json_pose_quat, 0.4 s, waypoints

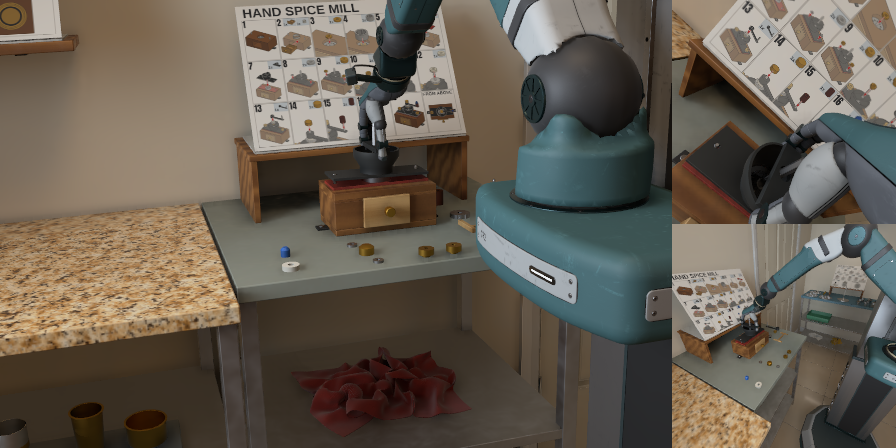R 77 -673 981, 1 0 -100, -1 -100 0, 76, tips 15 2 125, 21 93 125, 4 94 125. Base. Camera 504 750 1273, -23 -93 -28, -97 25 -5
{"arm": {"position": [0.077, -0.673, 0.981], "rotation": [0.000, -1.000, 0.003, -0.003], "gripper": 0.076, "thumb": [0.015, 0.002, 0.125], "index": [0.021, 0.093, 0.125], "middle": [0.004, 0.094, 0.125]}, "base": [0.000, 0.000, 0.000]}

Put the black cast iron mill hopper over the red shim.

{"arm": {"position": [0.080, -0.673, 0.981], "rotation": [0.000, -1.000, 0.003, -0.004], "gripper": 0.061, "thumb": [0.016, 0.033, 0.123], "index": [0.020, 0.074, 0.126], "middle": [0.004, 0.083, 0.124]}}
